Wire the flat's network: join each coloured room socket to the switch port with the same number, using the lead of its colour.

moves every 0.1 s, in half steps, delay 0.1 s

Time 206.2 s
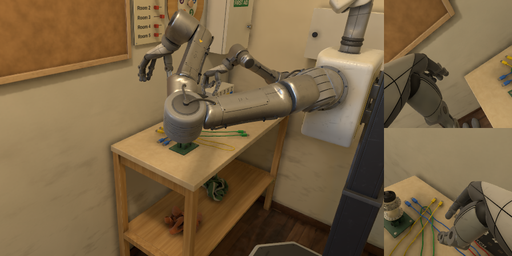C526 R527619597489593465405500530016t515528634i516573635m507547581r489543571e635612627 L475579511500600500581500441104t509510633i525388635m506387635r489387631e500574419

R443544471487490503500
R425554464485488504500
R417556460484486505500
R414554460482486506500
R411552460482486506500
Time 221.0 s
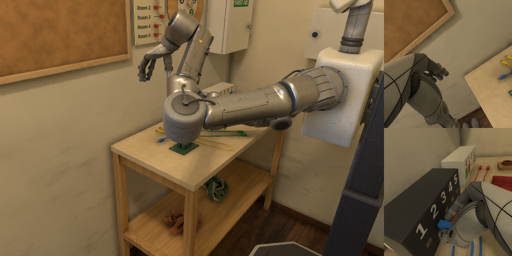C526 R515658629441573535550499586009t516532634i516569635m507547579r489544570e617641584 L475579511500600500581500441104t509510633i525388635m506389635r489387631e500574419

Ri500500501m499500502 Li493500500m499556471r499558482
Rr500500501 Li493500500m501552453r500563454
Lm502532454r501540446
Lr502514462
hold
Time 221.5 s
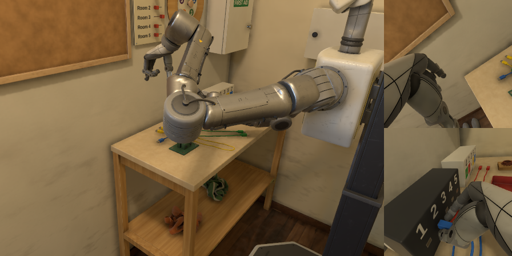C526 R515658629441573535550499586010t516532634i517570636m506547580r489543571e617641584 L475579511500600500581500441074t509510633i516388634m507453583r489456579e500574419

Lm500500497r501501493
Lr500499495
hold
Lt500497501i500503501
R508482494500498500500 Lt501494501i500509502
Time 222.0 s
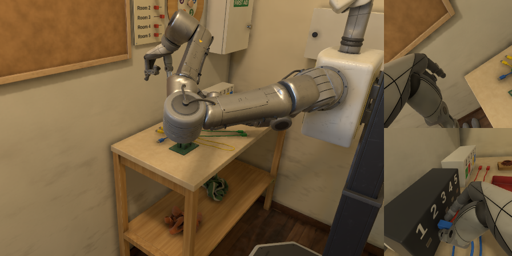C526 R515658629441573535550499586010t516532634i517569636m506547580r489543571e617641584 L475579511500600500581500441073t509510633i516388634m507453580r489456571e500574419

R516458485500494500500 Lt501491500i500512501
R523436465499486498500e514502509 Lt502490500i500513500
R529426445499480498500e520504510 Lt502490500i500511500
R528428428499472498500e521508504 Lt502490500i500510500
R526436415499468498500e519512498 Lt502490500i500510500
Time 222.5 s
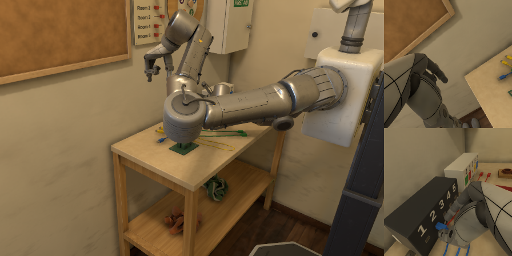C526 R520643618437573526538499593010t516532634i517569636m506547580r489543572e621643586 L475579511500600500581500441049t511495634i516407636m507453580r489456571e500573419

R521448406499466498500e515512493 Lt502489500i500511500
R517458401499464498500e511510491 Lt502489500i500511500
R515466398498462497500e510508490 Lt502490500i500511500
R514472396498462497500e506508488 Lt501492500i500511500
R513478395499462498500e505508486 Lt501493500i500505500
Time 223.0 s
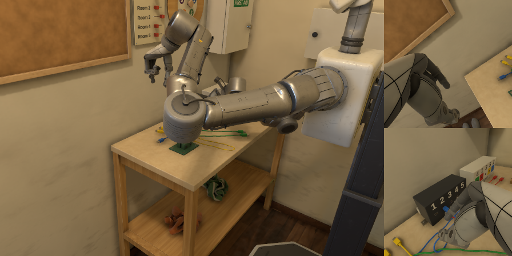C526 R524633592434575505508500600010t516532634i517569636m506547580r489543572e625645583 L475579511500600500581500441025t514479634i516424636m507453580r489456571e500573419

R511482393500460497500e502508486 Lt501493500i500505500
R510484391500460497500e498506484 Lt501491500i500504500
R509486393499460498500e495504484 Lt500496499i501509498m500500499
R507490404499464498500e495502486 Lt500501500i500501500m500501500
R506494422499472498500e493500490 Lt500500501i499500500
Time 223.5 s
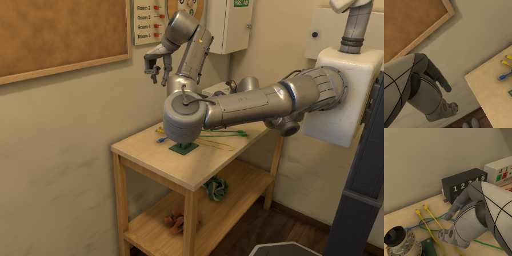C526 R526630565437576484475500597010t516532634i517569636m506547580r489543572e624647579 L475579511500600500581500441013t515471634i517432635m507453580r489456571e500574419

R504496452499482498500e492500493 Lt500496500i500502500
R503498480 Lt502481495i503517494m500500497r500500498
Lt500498500i500499500m500499500r500501500
hold
Lr500500501
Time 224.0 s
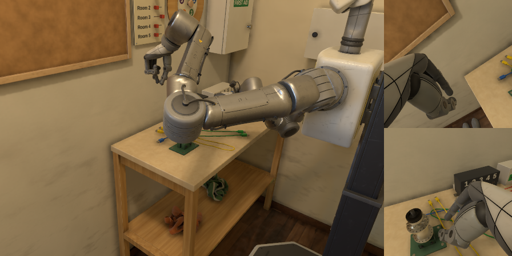C526 R526629559439577479468500595010t516532634i517569636m506547580r489543572e624647578 L475580511500600500581500441006t516466634i517434634m507453580r489457571e500574419

hold
hold
L507496500
hold
hold
hold
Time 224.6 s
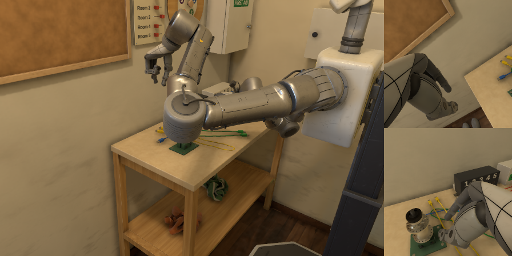C526 R526629559439576479468500595010t516532634i517569636m506547580r489543572e624647578 L476579511500600500581500441011t515469634i517430635m507452580r489456571e500573419

B500499499
B501495493
B501487482
B502478468
B503468456
B504460445
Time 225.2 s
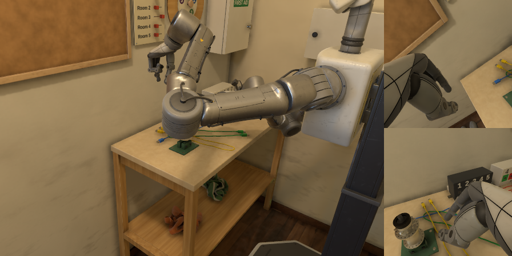C526 R534629571438577483474500596010t516532634i517569636m506547580r489543572e636647587 L480579526501600500577500436011t515469634i517430635m507452580r489456571e499573438

B503453436
B503448428
B503445423
B503442419
B503441418
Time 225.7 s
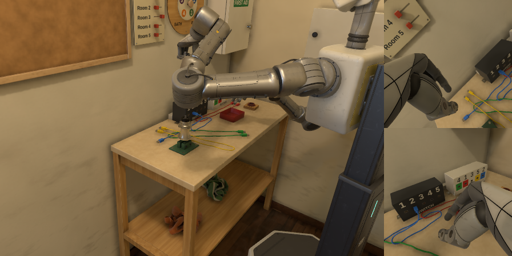C526 R572629616436577498498500600010t516532634i517569636m506547580r489543572e677647606 L510579585500600500559500420011t515469634i517430635m507452580r489456571e507573497

B503442418
B503445422
B503448427
B503453435
B503460444
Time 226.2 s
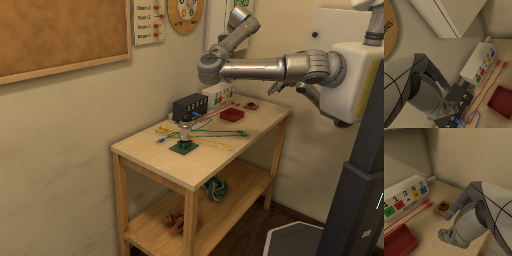C526 R627629653437576516525501597010t516532634i517569636m506547580r489543572e723647615 L559579640500600500535500406011t515469634i517430635m507452580r489456571e531573554

B503468455
L498498497 B502477467
B502486480
hold
hold
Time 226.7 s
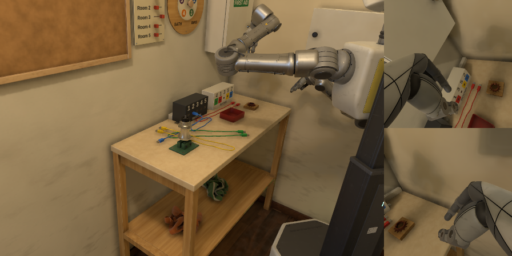C526 R656629664440576523537501593010t516532634i517569636m506547580r489543572e742647615 L586579661500600500523500403011t515469634i517430635m507452580r489456571e544573575

hold
hold
hold
hold
hold
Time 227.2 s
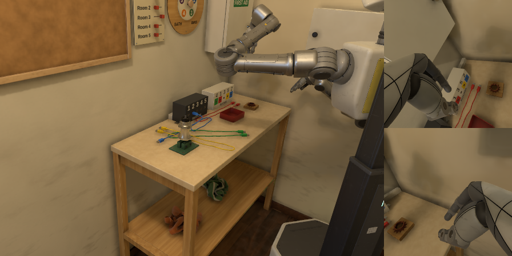C526 R655629664440576524537500593010t516532634i517569636m506547580r489543572e742647615 L585579661500600500523500403011t515469634i517430635m507452580r489456571e544573575

hold
L494524505502494493500
L488554514505486486500
L484584525507478480500
L482598532509474476500
